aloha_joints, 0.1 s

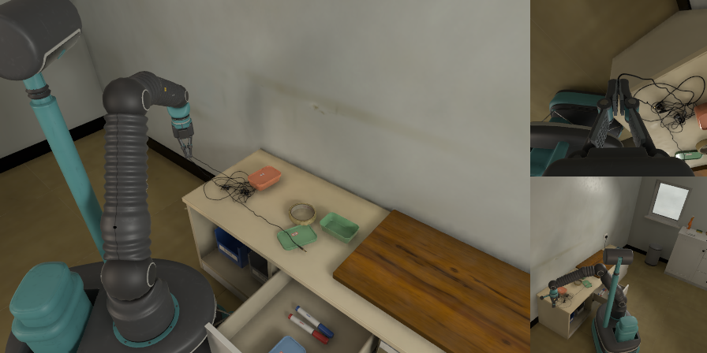R joints -84 30 91 0 60 163, 122 589 499, 0 0 -100, 98 20 0, 1. Torso joints 89. Camera 399 -596 1282, 0 79 -61, 100 -4 -4
[-1.467, 0.517, 1.581, -0.004, 1.045, 2.838, 0.01, 0.089]

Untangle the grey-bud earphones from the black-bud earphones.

[-1.484, 0.582, 1.598, 0.003, 0.957, 2.877, 0.00, 0.089]
